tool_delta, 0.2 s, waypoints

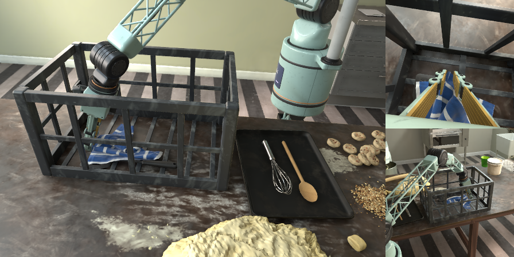R -350 662 827, -34 94 3, 8 0 100, 24. Camera 691, 2 58 81, 100 -3 0

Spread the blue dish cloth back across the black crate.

R499500504500500500490
